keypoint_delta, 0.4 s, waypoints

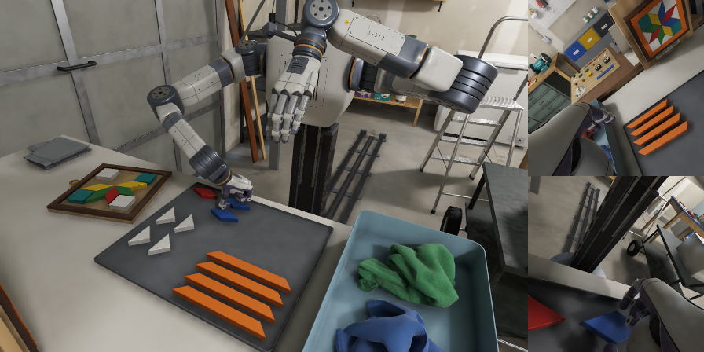R -71 597 811, -1 100 0, 77 1 64, 30, tips 16 15 107, 16 78 107, 6 43 74, -10 40 66, -22 39 60. L 51 249 620, 0 100 0, 45 0 89, 96, tips 15 12 123, 21 -106 124, 4 -106 125, -13 -107 122, -28 -104 102. Base. Camera 608, 1 52 86, 100 -3 0

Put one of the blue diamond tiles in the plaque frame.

R500500500512499510487499489t501509499i501490500m500500500r500500500l500500500 B500500500
